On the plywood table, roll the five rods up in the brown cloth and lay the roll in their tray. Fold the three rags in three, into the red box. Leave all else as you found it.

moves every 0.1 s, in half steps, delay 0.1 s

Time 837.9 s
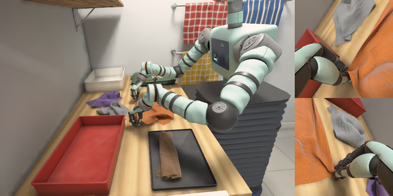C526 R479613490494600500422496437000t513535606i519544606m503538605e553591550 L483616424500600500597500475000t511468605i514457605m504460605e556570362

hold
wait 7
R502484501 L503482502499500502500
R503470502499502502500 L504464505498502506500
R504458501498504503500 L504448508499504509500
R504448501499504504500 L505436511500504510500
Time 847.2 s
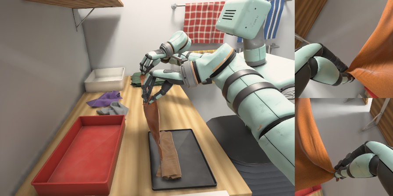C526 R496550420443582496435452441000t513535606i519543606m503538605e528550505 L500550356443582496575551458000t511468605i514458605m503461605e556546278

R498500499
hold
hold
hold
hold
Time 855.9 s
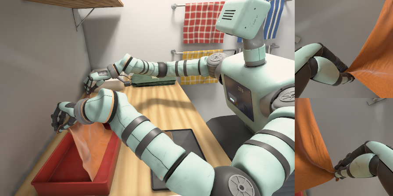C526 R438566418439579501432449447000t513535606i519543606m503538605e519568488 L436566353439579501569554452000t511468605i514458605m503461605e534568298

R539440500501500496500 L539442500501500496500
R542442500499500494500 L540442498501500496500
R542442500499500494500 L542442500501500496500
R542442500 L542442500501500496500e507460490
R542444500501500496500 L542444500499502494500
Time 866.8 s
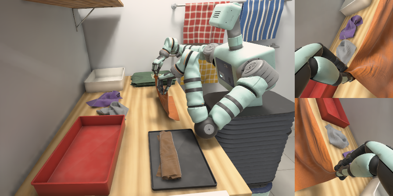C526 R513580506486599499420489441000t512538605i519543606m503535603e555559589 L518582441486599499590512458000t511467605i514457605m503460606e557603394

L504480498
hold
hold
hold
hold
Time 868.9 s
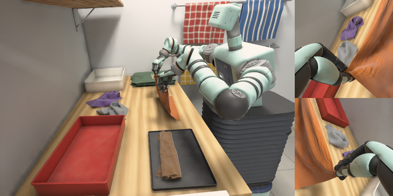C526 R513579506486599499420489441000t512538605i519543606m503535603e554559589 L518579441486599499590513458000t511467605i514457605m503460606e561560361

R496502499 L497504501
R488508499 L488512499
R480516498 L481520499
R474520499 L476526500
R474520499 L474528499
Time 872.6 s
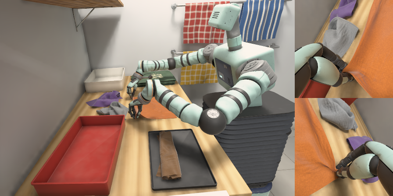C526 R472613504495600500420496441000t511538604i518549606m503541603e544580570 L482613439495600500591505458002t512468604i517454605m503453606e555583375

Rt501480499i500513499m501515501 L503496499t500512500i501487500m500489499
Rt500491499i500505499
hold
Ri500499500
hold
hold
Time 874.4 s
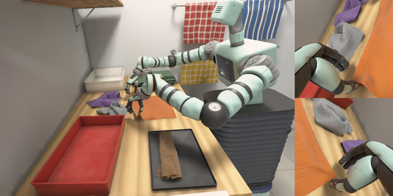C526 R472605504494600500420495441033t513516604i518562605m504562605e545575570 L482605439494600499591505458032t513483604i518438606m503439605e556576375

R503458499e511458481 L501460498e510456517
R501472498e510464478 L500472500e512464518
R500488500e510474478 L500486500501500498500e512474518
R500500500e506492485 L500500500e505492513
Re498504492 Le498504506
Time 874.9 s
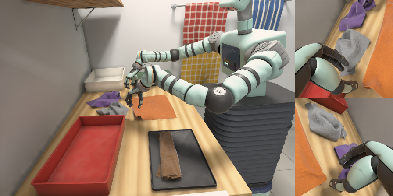C526 R472598504494600500420495441033t513516604i518562605m504562605e549564565 L482598439495600500591505458032t513483604i518438606m503439605e559565379

hold
hold
hold
R516496501501506498500 L514496500500496500500
R528500502501512498500 L526500501500490500500
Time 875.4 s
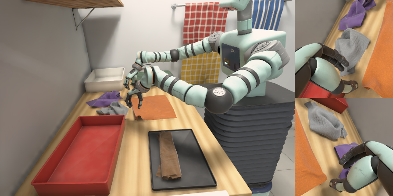C526 R472598504495600500419495441033t513516604i518562605m504562605e549564565 L482598439495600500591505458032t513483604i518438606m503439605e559565379

R538504502498516499500 L536504501501482498500
R545506505499518497500 L540506501499478497500
R548508504499520497500 L542508502499478497500
R548508504499520497500 L545510502501480498500
R549508503501520496500 L543508501501478498500
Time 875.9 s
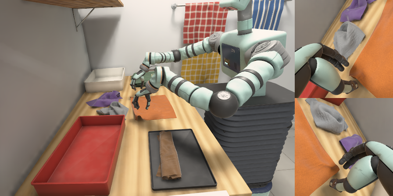C526 R484601505496600500410497456033t513516604i518562605m504562605e553566571 L492601439496600499597503476032t513483604i518438606m503439605e563567376

R548508504501520496500 L543508501501478496500
R547508503499520497500 L542508502501478496500
R547510503499520497500 L542510502499478497500
R543516505499520497500 L542518502499480497500
R539524503499520497500 L537524503499482497500
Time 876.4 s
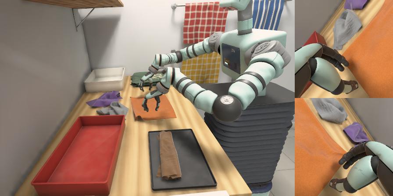C526 R497605506499600500403499475033t513516604i518562605m504562605e557569575 L504605440499600500600501497032t513483604i518438606m503439605e565571375

R532532503501518498500 L529532503498486499500
R522538503501516498500 L522538503500490500500
R513530502 L513532502500494500500
R507520500 L504520501
R503510499 L503508499
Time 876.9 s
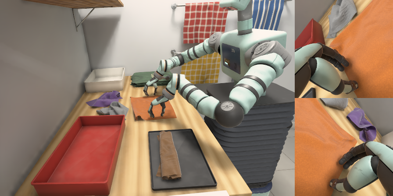C526 R503614506500600500401500487033t513516604i518562605m504562605e561575576 L509614441499600500600501507032t513483604i518438606m503439605e568577376

L503500499
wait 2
L503498499
R502500501 L503500499
R503502499 L502502501
R503502499 L502502501
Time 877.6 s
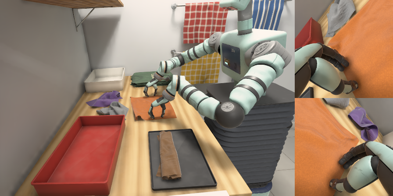C526 R503616506500600500401500487033t513516604i518562605m504562605e561576575 L510616440499600499600501507032t513483604i518438606m503439605e569578376

hold
hold
Rt500503500i500498500m500497500 Lt500497500i500504500m500502500
R500500500t500505500i500495500m500495500 L502500501t500495500i500506500m500505500
hold
R503502499t500504500i500495500m500495500 Lt500495500i500506500m500505500
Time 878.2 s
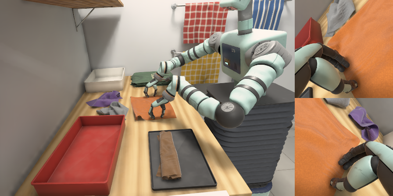C526 R503616506500600500401500487027t513519604i518559605m504559605e561576575 L510616441499600499600501507027t512481604i518442606m503442605e569578376

Rt500504500i500495500m500495500 L501502498t500496500i500506500m500505500
Rt500504500i500495500m500495500 Lt500496500i500506500m500505500
Rt500504500i500495500m500495500 Lt500496500i500507500m500505500
R500500500t500504500i500495500m500495500 Lt500495500i500507499m500505500
Rt500504500i500495500m500495500 L502502501t500495500i500507499m500505500
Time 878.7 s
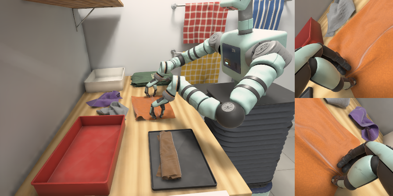C526 R503616506500600500401500487016t512524604i518552605m504551605e561576575 L510616440499600500600501507014t513476605i518450606m503449605e569578376

R502502501t500505500i500495500m500495500 L502500501t500495500i500506500m500505500
Rt500505500i500495500m500495500 Lt500495500i500505500m500505500
Rt500505500i500495500m500495500 Lt500494500i500506499m500505500
Rt500505500i500494500m500495500 L502502501t500494500i500506498m500505500
R500500500t500506500i500494499m500495500 Lt500493500m500505500
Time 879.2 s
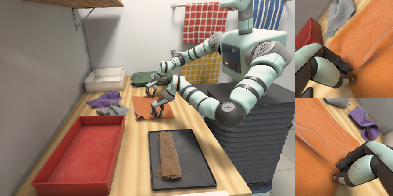C526 R503616506500600500401500487003t512529605i518545606m504544605e561576575 L510616441499600500600501507001t512471605i519457606m503457605e569578376

Rt500506500i500494499m500495500 Lt501496499i499502500m500502500
R500502500t500508499 Lt501489497i498506498m501503499
Rt501509497i499495498m500497498 L501502498t502482494i498512496m501506497
Rt501516494i498491496m500494497 Lt503479492i498514494m501507496
R503502499t502522492i498488495m500492496 L500502500
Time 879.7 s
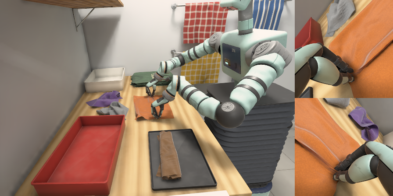C526 R503616506500600500401500487000t512530606i518541605m504541606e561576575 L510616440499600500600501507000t512468605i519458605m504459606e569578376

Rt502523492i498488495 Lt502479492
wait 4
L501504498
hold
hold
hold
R500502500 L501502498
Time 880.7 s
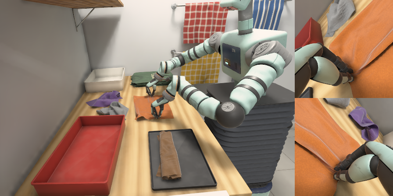C526 R503616506500600500401500487000t512532606i519540605m502539605e561576575 L510616441499600500600501507000t512468605i518458605m504459605e569578376

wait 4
L500504500
hold
hold
R503492499500502500500 L504494501500498500500
R506480499 L507482500
R510466500499502502500 L509466501500498500500
R513456502499504502500 L512456504501496498500
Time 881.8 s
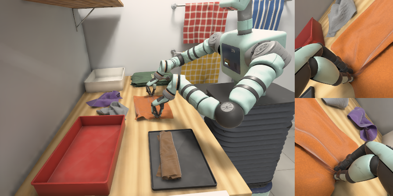C526 R503613506500600500401500488000t512532606i519540605m502539605e561576575 L510613441500600500600500508000t511468605i518458605m504459605e569578376

R513454502 L512454504
R512454501 L510454502499498502500
R510456500501502503500 L510456502499498504500
R509456501501502506500 L510456502499500504500
R510454500501500506500 L509456501499500504500
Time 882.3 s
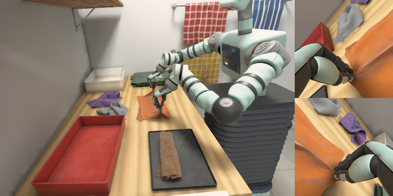C526 R506601507498600500400498491000t512532606i519540605m502539605e559571577 L513601441498600500599502510000t511468605i518458605m504459605e566573376

R512454501499500504500 L509456501499500504500
R509454501498502506500 L508454503499500504500
R509456501 L506454502499500504500
R507456500499500504500 L504454501500502507500
R503454499500500507500 L501456498500502507500
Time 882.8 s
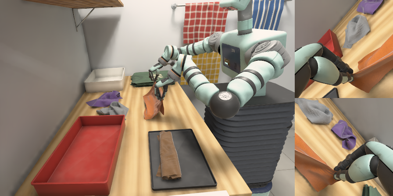C526 R508589507493600499401493491000t512532606i519540605m502539605e558565579 L514589442493600500599507510000t511468605i518458605m504460605e563567376

R501454498500500507500 L498456499499500504500
R498454499501502506500 L497454498499500504500
R496456499501502506500 L494454498500502507500m500506497
R494456498498502506500 L491456499500502507500
R492456497498502506500 L490458498500502507500
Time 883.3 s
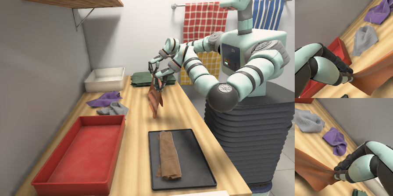C526 R507577507487599499401487492000t512532606i519540605m502539605e555558578 L512577441487599499599513508000t512468605i518458605m505460605e561561375

R494458498500502507500 L490456498500502507500
R494456498500500507500 L491456499498500506500
R494456498500500507500 L491456499498500506500
R494456498500502507500 L492456497500502507500
R492456497500502507500 L491456496500502507500
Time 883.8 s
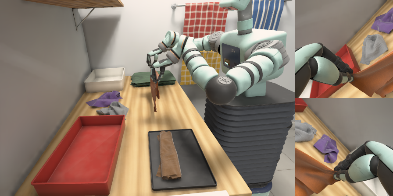C526 R504566506480598499402480494000t512532606i519540605m502539605e553552577 L509566441481598499598519507000t512468605i518458605m505460605e558554375

R495456497500502507500 L491458496500500507500
R495458497500500507500 L491458499500500507500
R496466499498500506500 L493464500500502507500
R497476501 L496476499
R500486500 L500488500
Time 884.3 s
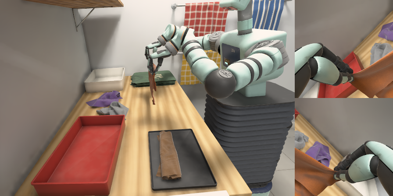C526 R502556506475597498403475495000t512532606i519540605m502539605e551546576 L506556440475597499597525506000t512468605i518459605m505460605e557549376

L503494499
hold
hold
hold
hold
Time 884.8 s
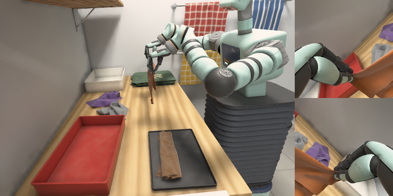C526 R502555506475597498403475495000t512532606i519540605m502539605e550546576 L505555440475597499597525506000t512468605i518459605m505460605e557548376

hold
hold
hold
hold
hold
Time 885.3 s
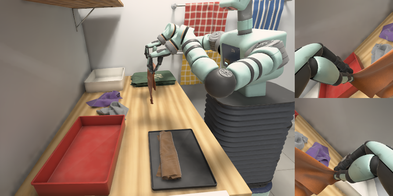C526 R502555506475597498403475495000t512532606i519540605m502539605e550546576 L505555440475597499597525506000t512468605i518459605m505460605e557548376

hold
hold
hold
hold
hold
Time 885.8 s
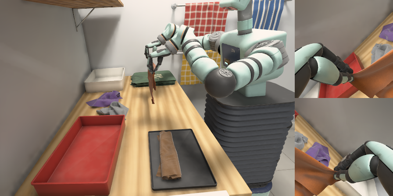C526 R502555506475597498403475495000t512532606i519540605m502539605e550546576 L505555440475597499597525506000t512468605i518459605m505460605e557548376

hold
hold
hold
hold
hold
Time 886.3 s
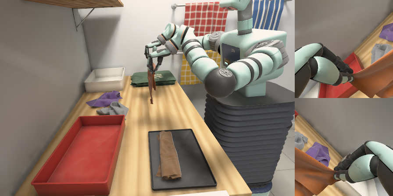C526 R502555506475597498403475495000t512532606i519540605m502539605e550546576 L505555440475597499597525506000t512468605i518459605m505460605e557548376

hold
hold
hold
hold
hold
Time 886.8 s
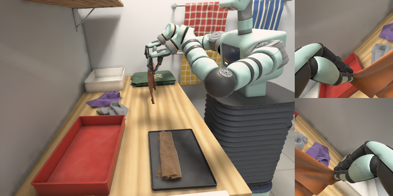C526 R502555506475597498403475495000t512532606i519540605m502539605e550546576 L505555440475597499597525506000t512468605i518459605m505460605e557548376

B501504500
B504513500
R502496494502500501500 B507524500
B509534500
B511542501
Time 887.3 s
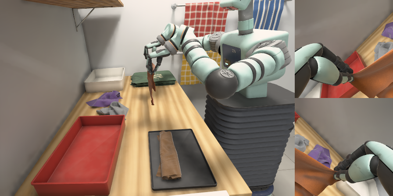C526 R500555499474597498404474495000t512532606i519540605m502539605e549546570 L504555434475597498597525506000t512468605i518459605m505460605e556548370

B514550501
B515556500
B516559500
B517561501
B517562501
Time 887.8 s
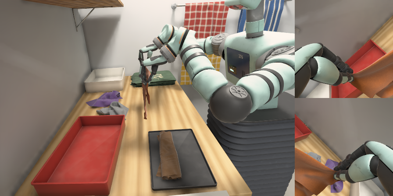C526 R493555468474597499404474494000t512532606i519540605m502539605e543546541 L497555402475597499597525506000t512468605i518459605m505460605e550548341

B517560501
B516557501
B514551500
B512544500
B509535501
